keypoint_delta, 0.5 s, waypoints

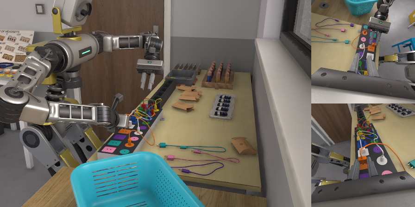R -132 492 1115, 22 51 83, 97 0 -26, 22. L -40 371 1225, -18 75 -64, -96 0 26, 22. Base. Camera 1320, 0 34 94, 100 0 0

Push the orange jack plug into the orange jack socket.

R502514506521500494479500506 L500499500 B500500500
